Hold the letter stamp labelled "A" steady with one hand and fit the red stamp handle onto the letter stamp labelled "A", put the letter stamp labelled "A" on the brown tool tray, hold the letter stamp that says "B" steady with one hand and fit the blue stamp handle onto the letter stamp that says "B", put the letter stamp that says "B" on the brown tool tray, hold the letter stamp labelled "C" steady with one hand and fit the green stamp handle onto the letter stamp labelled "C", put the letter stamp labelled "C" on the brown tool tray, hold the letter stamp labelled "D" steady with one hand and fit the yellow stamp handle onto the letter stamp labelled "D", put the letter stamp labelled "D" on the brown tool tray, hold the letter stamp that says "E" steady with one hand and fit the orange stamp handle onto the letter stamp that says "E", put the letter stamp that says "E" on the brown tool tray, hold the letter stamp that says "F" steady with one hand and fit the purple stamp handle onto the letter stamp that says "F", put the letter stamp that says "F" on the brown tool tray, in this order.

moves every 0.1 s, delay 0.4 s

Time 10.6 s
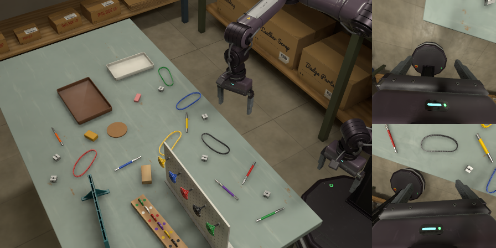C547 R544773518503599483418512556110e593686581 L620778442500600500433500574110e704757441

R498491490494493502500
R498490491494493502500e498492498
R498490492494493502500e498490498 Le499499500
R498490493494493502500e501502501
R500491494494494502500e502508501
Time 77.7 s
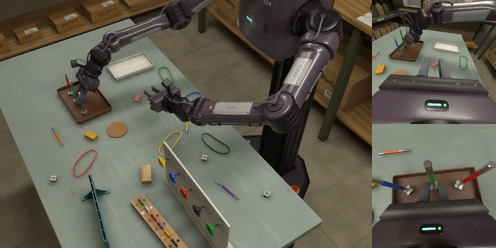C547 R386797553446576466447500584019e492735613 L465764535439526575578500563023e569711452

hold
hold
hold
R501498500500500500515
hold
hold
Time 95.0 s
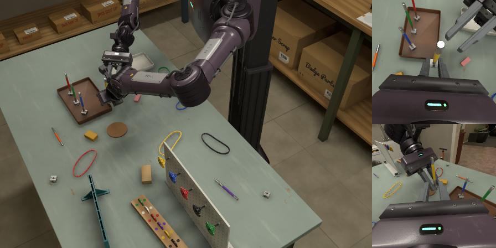C547 R424765549482526405402500518023e449702673 L421778540465577554584500555020e506693460

hold
hold
hold
hold
hold
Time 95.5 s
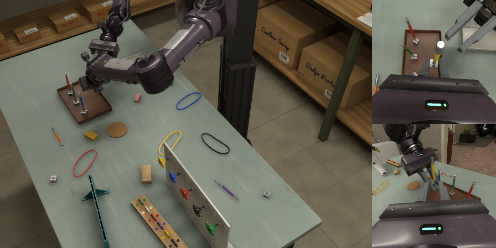C547 R409765565476526406403501525023e442702689 L406778556469577556587500549020e480693471

hold
hold
hold
hold
L502500499
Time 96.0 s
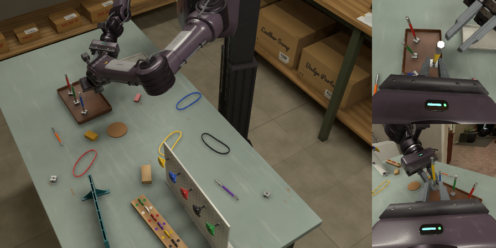C547 R410765564476526407403500525023e442702689 L406778556469576556587500549020e480693471

L503506495500499500500
L506513489500498500500
L507521485500497500500
L507527485500497501500
L506528489500497501500
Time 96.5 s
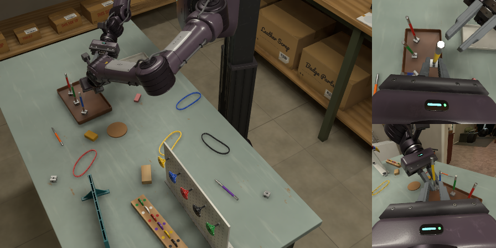C547 R410764564476526407403500525023e442702689 L406779555468576556587500549020e480693471

L503526494
L501520499500499500500
L500513502
L500507501
L501504500
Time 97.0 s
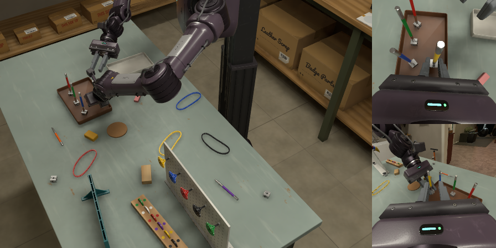C547 R410764564476526407403500525023e442702689 L409794548465576555584500554020e484700470

L501502500e495499503
hold
hold
L501500500
hold
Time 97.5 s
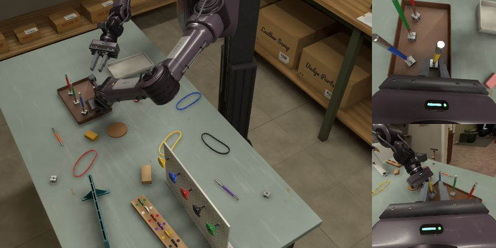C547 R410764564476526407403500525023e442702689 L409798548465576554584500554020e483702472

hold
L501500500500500500515
hold
hold
hold
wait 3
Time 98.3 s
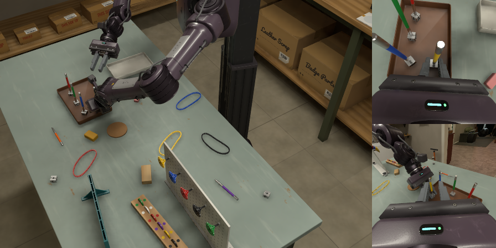C547 R410764564476526407403500525023e442702689 L409798549465576554584500554021e482702472

hold
L503495497
L505489494
L507481489499502501500
L508474484497505503500
L504466481494511506500
L499460480490517510488
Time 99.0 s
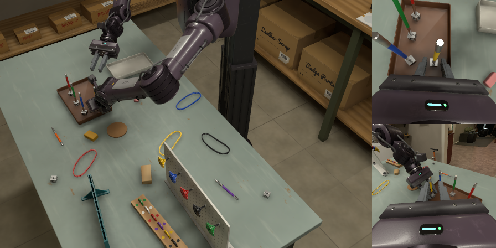C547 R410764564476526407403500525023e442702689 L409797548465576554584500554035e483701472

L492459480486526514500e502472496
L488461481482533517500e493471500
L484467481480536519500e489471505
L483475481480538518500
L483482480481539518500
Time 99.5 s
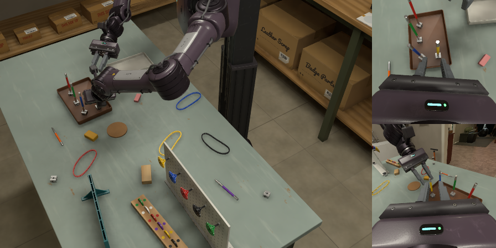C547 R410764564476526407403500525023e442702689 L411780538467579552593517534035e490692465

L484488480482540517500
L484493480482541516500
L483496480482541516500
L484501480483541515500e481492515
L484505480483542514500e480501515
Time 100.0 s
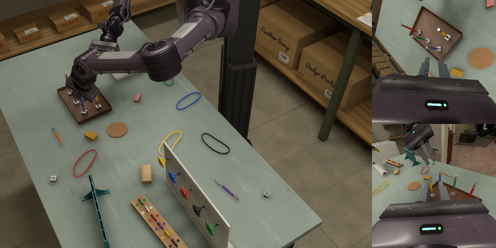C547 R410764564476526407403500525023e442702689 L401766527473586544577547456023e486677467

L484511480484542513500e479506516
L484516480485543512500e477507519
L484523479485544511500e475515521
L484529480486543510500e474521524
L486535483488539509500e477528524
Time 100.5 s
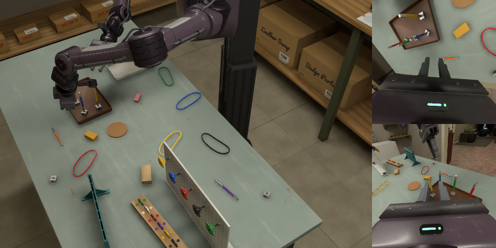C547 R410764564476526407403500525023e442702689 L391767514479592533496533406023e474672476

L488537485490534508500e479529524
L493533489492525505500e483527523
L495526493495516503500e488524521
L499516497498508502500e493516513
L501507499
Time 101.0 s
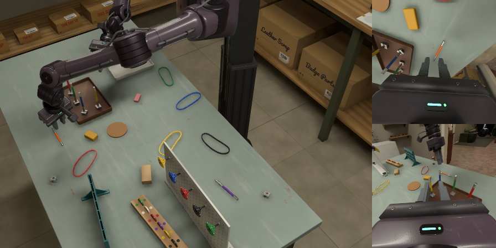C547 R410765564476526407403500525023e442702689 L382785504485596524427506432023e462683488

hold
L502500500
hold
hold
hold
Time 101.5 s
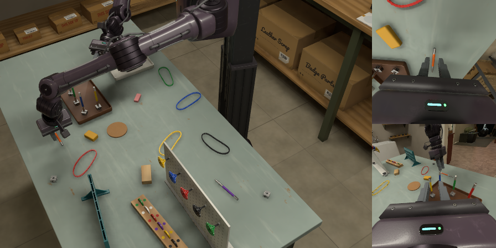C547 R410764564476526407403500525023e442702689 L380793502486597522417500445023e459689493

L501502501
L501504501
L501507502
L501510502
L501511501
L501510501
L502508500
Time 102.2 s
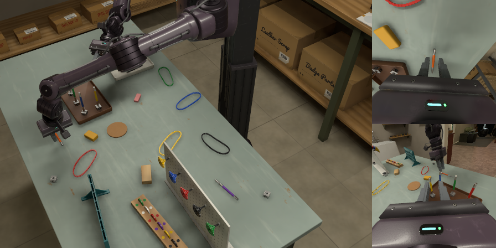C547 R410764564476526407403500525023e442702689 L380795502486597522417500444023e459691493

L502505500
hold
hold
hold
L502500501499500500477
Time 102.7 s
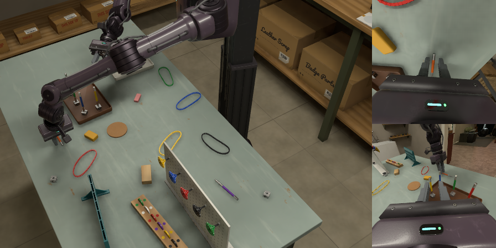C547 R410764564476526407403500525023e442702689 L380801502486597522417500444022e458695496

hold
hold
hold
hold
hold
hold
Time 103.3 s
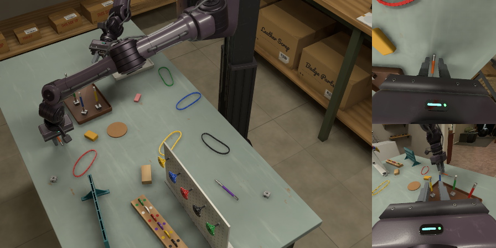C547 R410764564476526407403500525023e442702689 L380801502486597521417500444022e458695497

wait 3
R501494500 L501493500
R501489500 L501484500
R501485500 L502468500
R502484500 L503454499
R502486500 L502442500501500500500
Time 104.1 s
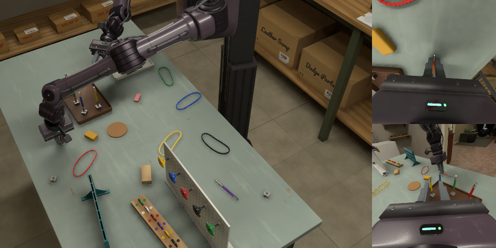C547 R410764564476526407403500525023e442702689 L380801502486597521417500444006e458695497

R501488500 L502436501
R501492500 L502438501
L502444500
L501458500
L501472500
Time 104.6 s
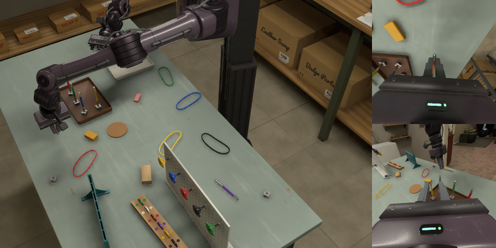C547 R410757564476526407403500525023e443699691 L380781502485597521417499444006e461682490

L501487500
hold
hold
B500500501
B500504508
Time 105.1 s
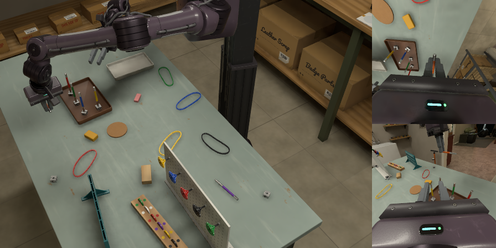C547 R410756564476526407403500525023e444698692 L380754502485597522417500444006e465667488

B500510520
L503499498 B500518534
B500524547
B500529558
B499533565
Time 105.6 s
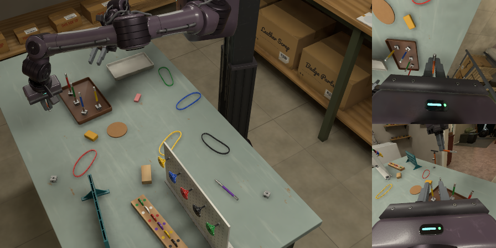C547 R410756563477526406403500524023e443698691 L381754501486597521417500444006e466667486

B499535569
B499536571
B498535569
B498532563
B499527556
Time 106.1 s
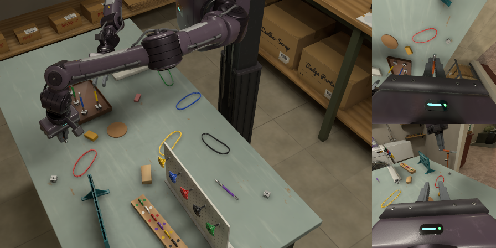C547 R421756527495526404400500505023e429698659 L404755461482597518430500429006e491667463

B500522546
B500517533
B500510518
L499499503
hold
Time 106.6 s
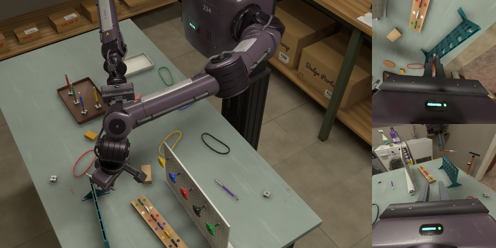C547 R448756485519526405402500480023e421698615 L448754416477596513450500414006e530667441

hold
hold
hold
R494503497502501500512
R482507496505502501500 L502499501
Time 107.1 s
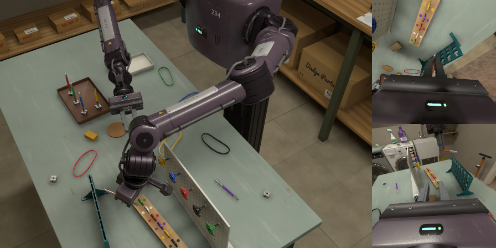C547 R455756476525526407403500474023e421698604 L459754408477597512455500410006e541667437

R468512494508504501500
R456517492510505501500
R448522489513506502500e495491481
R442523488515507502500
R440523487515507502500
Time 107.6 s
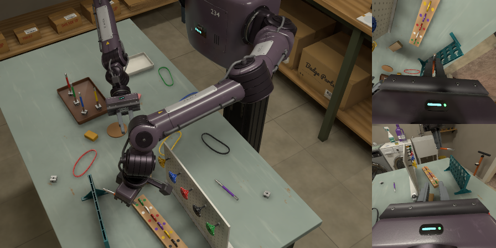C547 R451757475524529407403501475023e421697603 L460754407477597512456500410006e541667437

R440524488515508502500
R440523489516508502500e500497460 L501499501
R441523490516507502500e503498455
R445522490514507503500e506503451
R452523491512506503500e511507451
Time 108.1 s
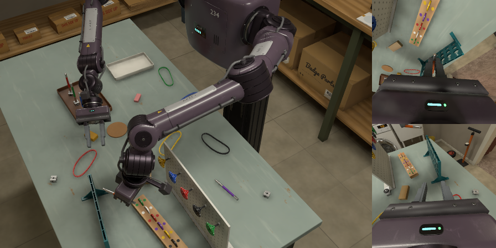C547 R421770468512552415401503487035e419694593 L460754407477597512455500410006e541667437

R465519492509505502500
R479516494506503501500
R491511497
R499507500
hold
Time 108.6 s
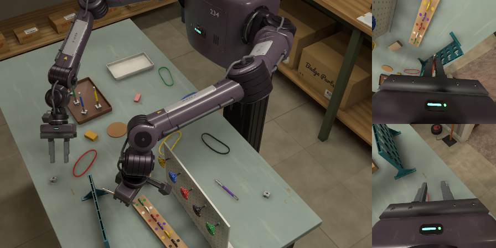C547 R388784461499574433400501502035e422696566 L459754407477597512455500410006e541667437

hold
hold
hold
hold
hold
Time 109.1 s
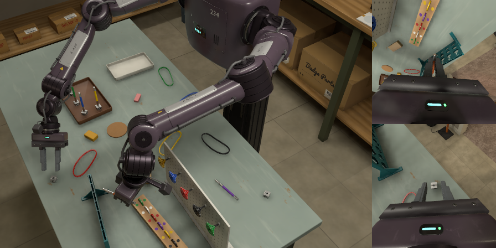C547 R384789460498577436400500503035e424699561 L459754407477597512456500410006e541667436

R501499501
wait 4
R502499502
hold
R501498502
hold
hold
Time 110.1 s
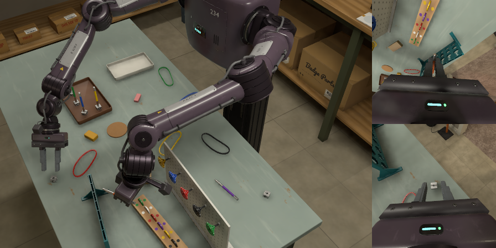C547 R384789460498577436400500503035e424699561 L459754407477597512455500410006e541667437

hold
R501502500
R502506499500499500500
R503510497500497500500
R502513496500497500500
R502514496
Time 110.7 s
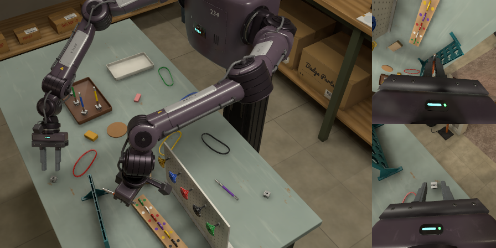C547 R384789460498576436400500503035e425699561 L459754407477597512455500410006e541667437

R502513497
R502509499500500501500
R502506500
hold
hold
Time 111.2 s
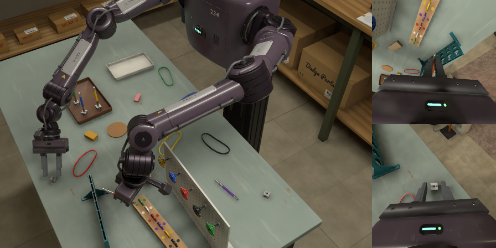C547 R384797457500577436400500500035e430706554 L459754407477597512456500410006e541667437

hold
R502498502500500500465
hold
hold
hold
hold
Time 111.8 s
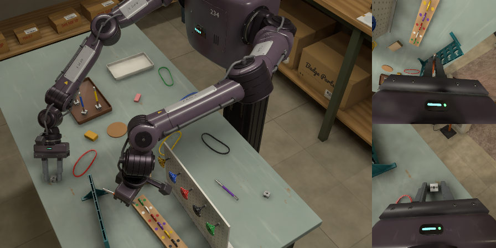C547 R384799456500577436400500500035e432708552 L459754407477597512456500410006e541667437

hold
hold
hold
hold
hold
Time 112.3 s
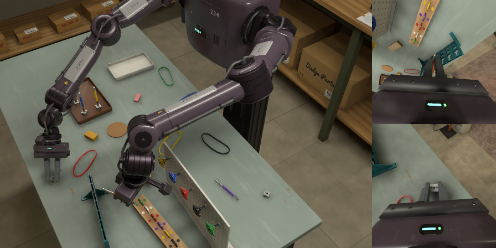C547 R384799456500577436400500500020e432708551 L459754407477597512455500410006e541667437

hold
hold
R502498504
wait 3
R502493503 L497497510503495500500
R503487507 L492495521508489500500
R505480517500502500500 L486493536514481500500
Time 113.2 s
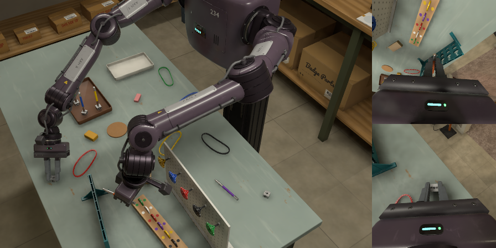C547 R384799457500577436400500500019e432708552 L459754407477597512455500410006e541667437

R508475528500503500500 L480491548520474499500
R512472539500504499500e479483553 L476489555523470497500
R515473547500505499500e485488562 L474489559525468495500
R516473552500505500500e491486562 L473488561527468493500
R517473556500505500500e498484563 L471487562529468492500
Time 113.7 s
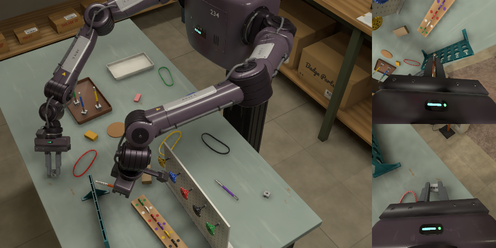C547 R385793461498577436400499502019e426702560 L454752418473594521477515404006e541668436

R517474558500506499500e505484563 L471487562531468489500
R518474559500506499500e511487560 L472487562532470487500
R518474558500506499500e517489558 L472486562532472485500
R517474557500506500500e523490556 L472486562533474483500
R515479549500505500500 L473485562534476480500
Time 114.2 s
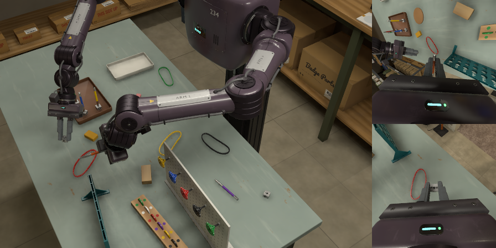C547 R394776492491577436401499514019e420690603 L437745455463578550543563435006e537683436

R511484537500504499500 L473485561534478479500
R508489524500503499500 L473486560534480477500
R505494513 L473486559534483476500
R502497506501501500500 L474488556532486477500
L477491552528489480500
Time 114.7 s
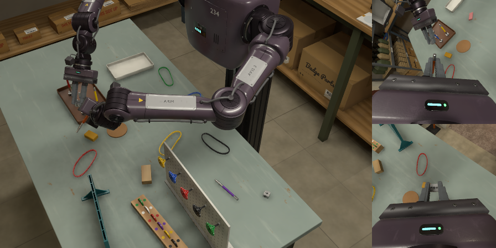C547 R401765518484576437403499523019e430686629 L422738486457556571579561501006e530696442

L482497542520493486500
L487504530512496491500
L492507518506498496500
L497508510
L500507504
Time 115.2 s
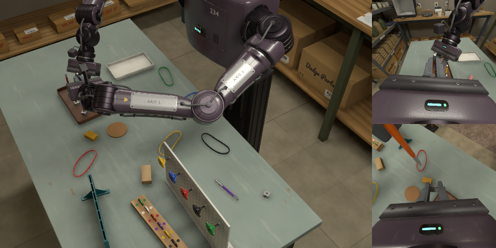C547 R403763524483577438403500526019e435685636 L407733517454529584588509546006e517712458

L502503501
L502501500
hold
hold
hold
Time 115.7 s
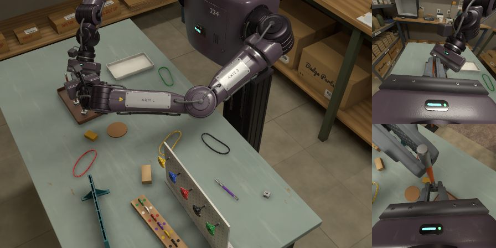C547 R403763524483577438403500526019e435685635 L403737525453525585587500548006e512715466

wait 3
R502499499 L503498500
R502499498 L504498500
hold
hold
L502499500500500500500
hold
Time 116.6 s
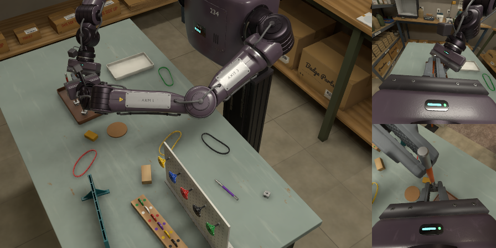C547 R403763523483577438403500526019e435685635 L403737525453525585587500549006e512715466

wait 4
L503500502
L503501504
L502502503
L502502501
L502503500
L503503500
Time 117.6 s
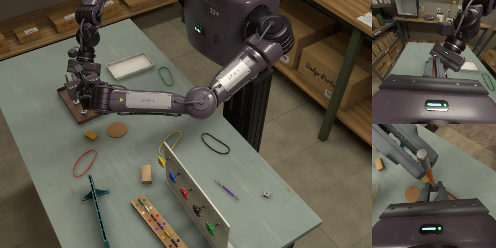C547 R403763523483577438403500526019e435685635 L403738525453525585587500549006e513716466

L503503500
L502503500
L502505500
L502505500
L502505500
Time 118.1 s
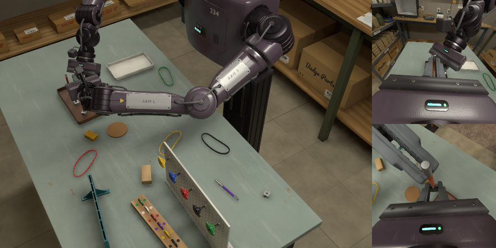C547 R403763523483577438403500526019e434685635 L403739526453525585587500549006e513716466

L503505500
L503504500
hold
hold
R501498500
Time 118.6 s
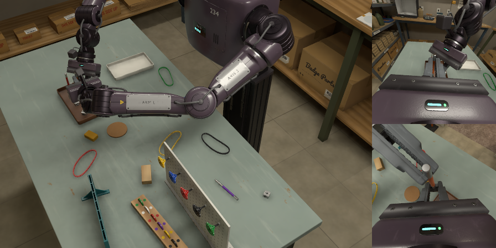C547 R403763523483577439403500526019e434685635 L403741526453524585588500548006e512716467

hold
L502503501
hold
L503500500
L503497500
L503496501
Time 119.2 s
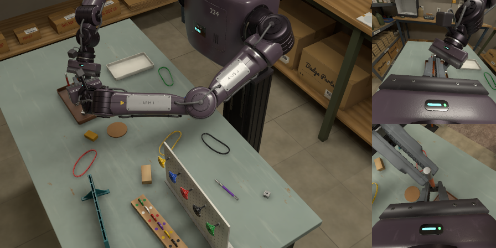C547 R403763523483577439403500526019e434685635 L403742526453525585587500549006e512716467

L502496501
hold
hold
L503502501501500500500
L503506500
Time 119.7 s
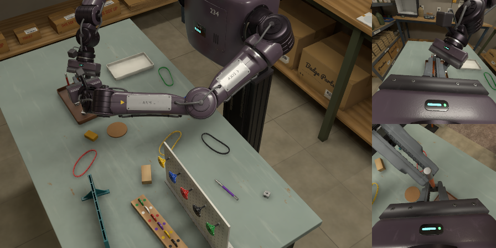C547 R403762523483577438403500526019e435685635 L403741526453525584587501549006e512716467

L503506500
hold
hold
L502500500
L502497500499500499517
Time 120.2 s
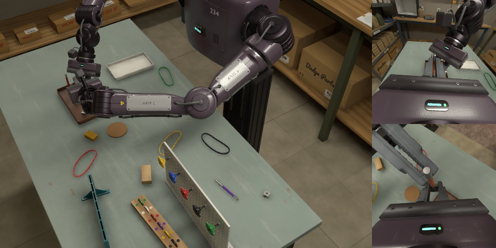C547 R403763523483577439403500526019e434685635 L403742526453524585587500549006e512717467

hold
L503499501
hold
hold
hold
hold
